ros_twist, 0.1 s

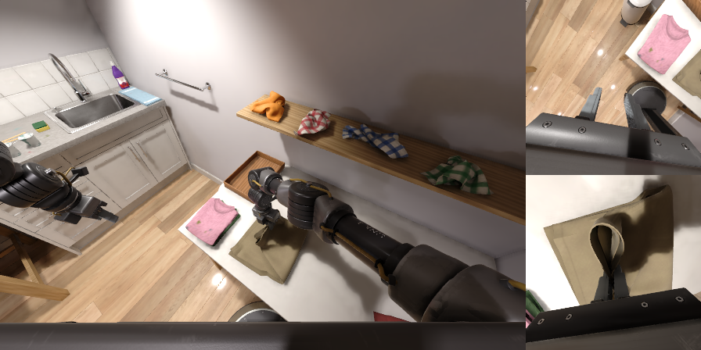R 493 -33 849, -14 -21 -97, -54 -80 25, 5. L 396 489 1114, 17 -3 -99, -17 -99 0, 41. Base. Head 0 48. Camera 129 0 1608, 67 0 -74, 0 -100 0

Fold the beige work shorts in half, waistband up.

right_twist: {linear: {x: -0.006, y: -0.006, z: 0.002}, angular: {x: 0.00, y: -0.04, z: -0.01}}
right_gripper: {position: 0.000}
left_twist: {linear: {x: 0.000, y: 0.000, z: 0.000}, angular: {x: 0.00, y: 0.00, z: 0.00}}
left_gripper: {position: 0.041}
cmd_vel: {linear: {x: 0.000, y: 0.000}, angular: {z: 0.00}}
head: {pan: 0.00, tilt: 0.00}
